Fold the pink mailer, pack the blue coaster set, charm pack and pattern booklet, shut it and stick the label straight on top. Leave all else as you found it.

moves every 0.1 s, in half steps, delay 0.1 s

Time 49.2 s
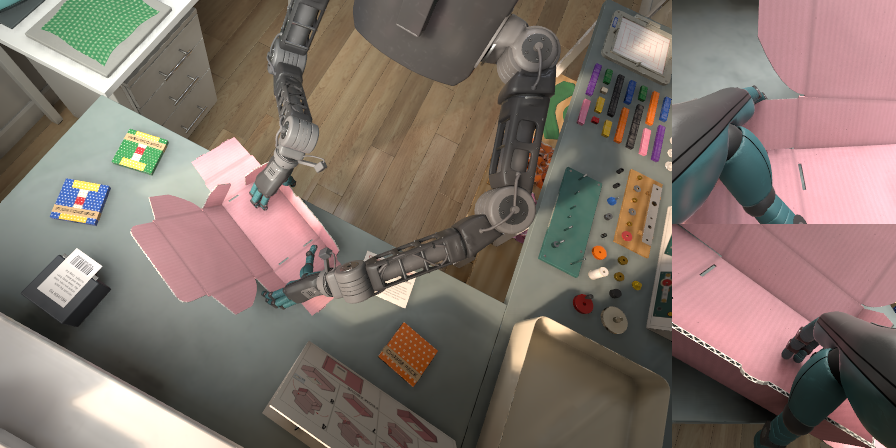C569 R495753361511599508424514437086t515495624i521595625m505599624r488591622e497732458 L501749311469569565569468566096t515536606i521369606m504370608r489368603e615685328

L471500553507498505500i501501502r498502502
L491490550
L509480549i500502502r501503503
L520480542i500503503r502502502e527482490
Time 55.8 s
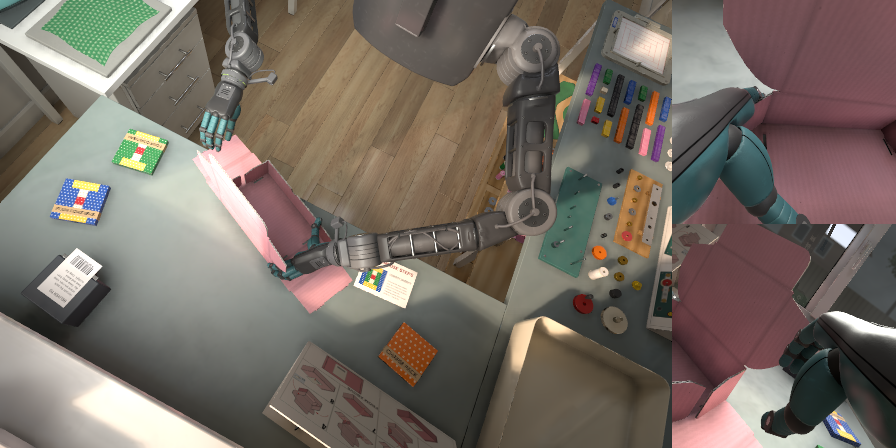C569 R460727387484582445473443422055t515512624i521582625m504582625r488583622e465689520 L505747326463567565570474567096t518538605i521371607m504370608r487369604e627685327

R507528576488474500500
R498534585486472500500
R487540593484468500500
R481550594482466501500 Lt483491506
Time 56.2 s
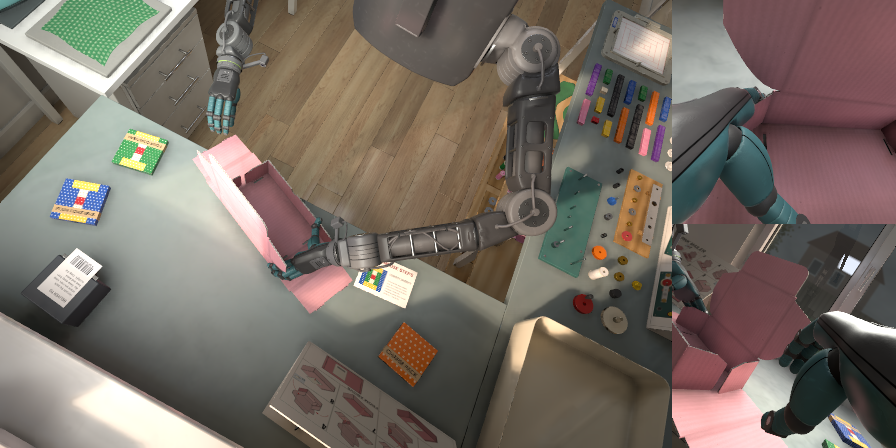C569 R460733402496576435489435425055t515512624i521582625m504582625r488583622e480686535 L505747326463567565570474567096t518538605i521370607m504370608r487369604e627685328

R480558590482466501500
R488570574482466501500 Lm499501501
R494582559482466501500
R498592543484466498500e477558453
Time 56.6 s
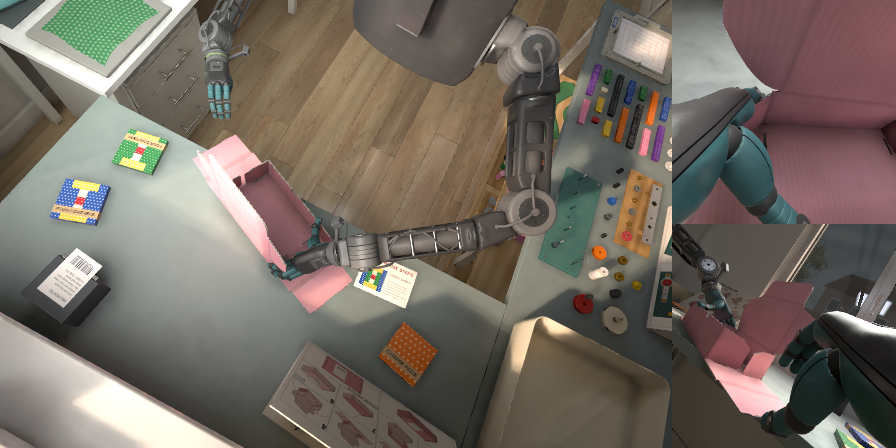C569 R458746419513566426508425435055t515512624i521582625m504582625r488583622e489690537 L505747326463567565570474567096t519537605i521370607m504370608r487369604e627685328

R500596530484466498500
R500578516486472500500
R501554508492480501500 Li497510505m500501500
R503528506498490500500
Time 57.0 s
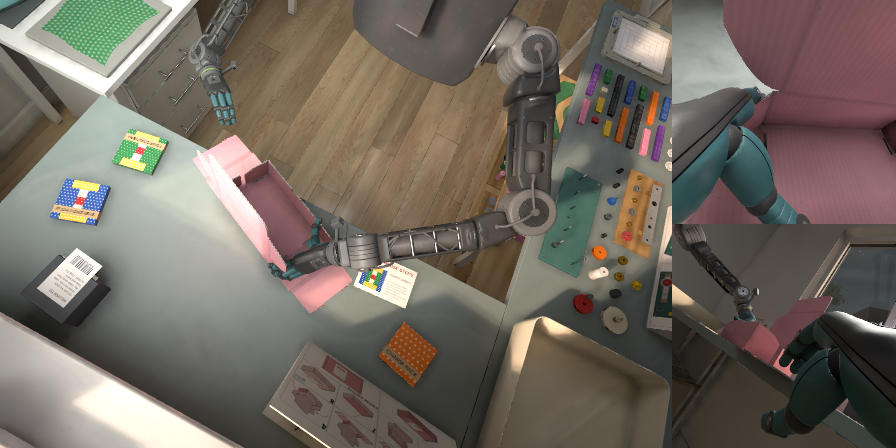C569 R458763424530556423521417448055t515512624i521582625m504582625r488583622e484703526 L505747326463567565570474567096t519537605i521370607m503370608r487369604e627685328

R503510506
Lt482490506m501501501
hold
R503504504 Li497509506
R507526493
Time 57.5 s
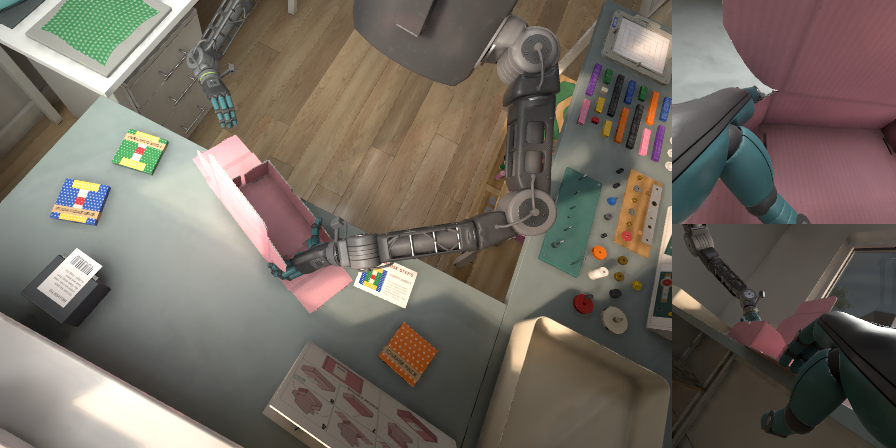C569 R458765424532556424522417449055t515512624i521582625m504582625r488583622e482705523 L505747326463567565570474567096t518537605i521371607m504370608r487369604e627685328

R513550480
R524544466
R532522457
R538506452
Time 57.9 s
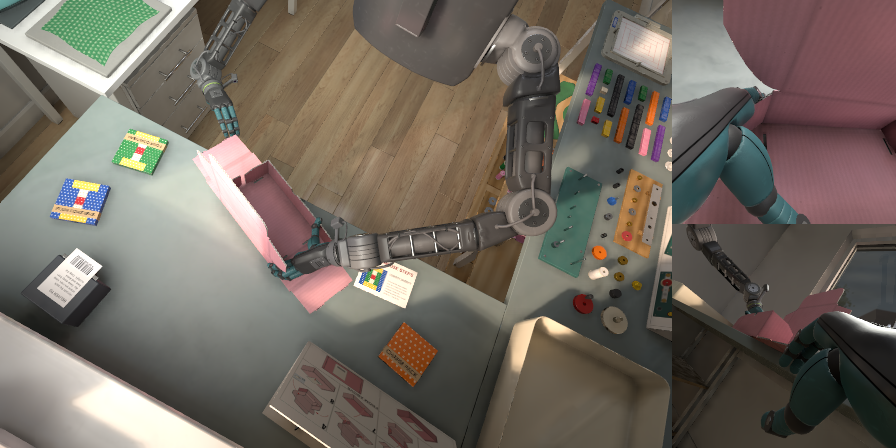C569 R460772419532556424522417449055t515512624i521582625m504582625r488583622e483711517 L505747326463567565570474567096t518537605i521370607m504370608r487369604e627685328

R540498452
R539496458 Lm500501500
R535492465
R527486476
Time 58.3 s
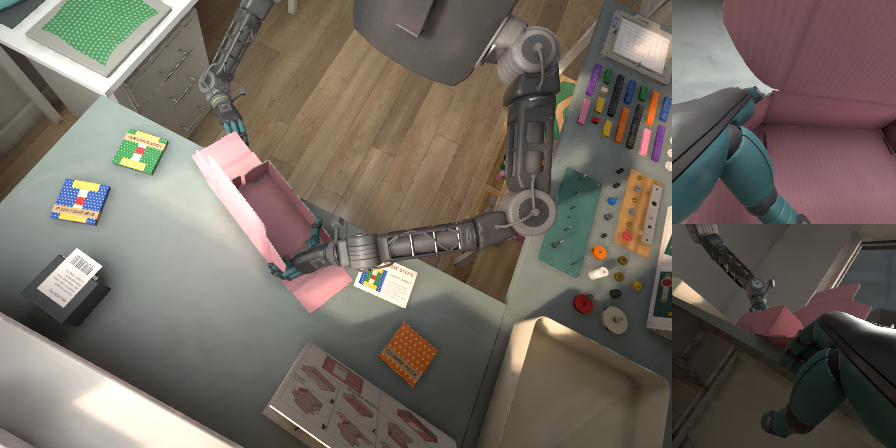C569 R468773408532556424522417449055t515512624i521582625m504582625r488583622e484714514 L505747326463567565570474567096t518537605i521370607m504370608r487369604e627685328

R518478485
R513470494500498500500
R509464495
R509460493
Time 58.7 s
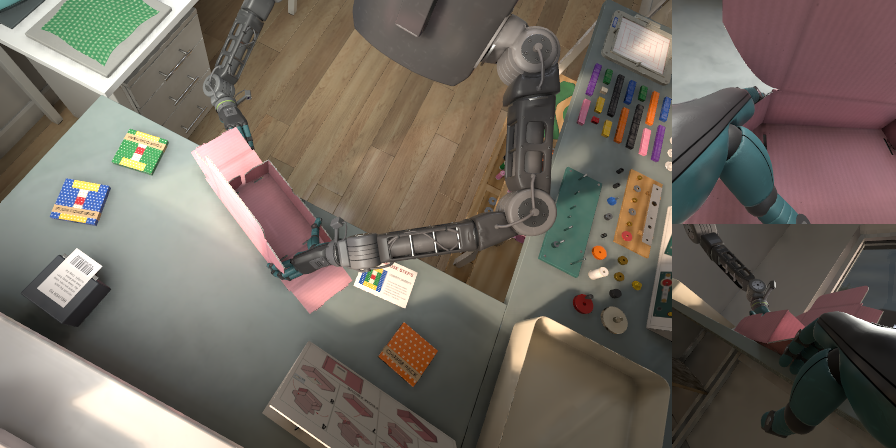C569 R472768403533556424523417449054t515512624i521582625m504581625r488583622e484713515 L505747326463567565570474567096t518537605i521370607m504370608r487369604e627685328

R509456493 Lm500501501
R508454487
R507454481m499502500e490492503 Li497511506
R502458473500498500500
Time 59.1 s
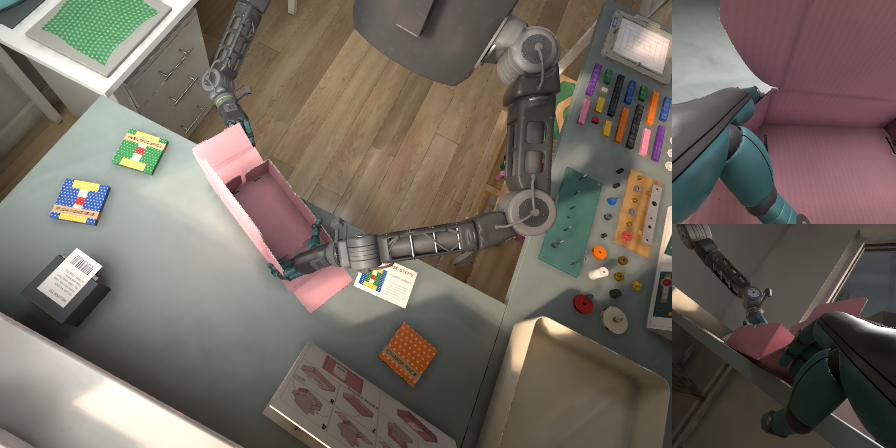C569 R473758400533556424523417449054t515512624i521582625m504581625r488583622e482710518 L505747327463566565570474566096t518537605i521370607m504370608r487369604e627685328

R497464466502496500500
R494470460502494500500 Lt482489506
R492474461500492500500
R491476463500494500500m500503500 Li497509505
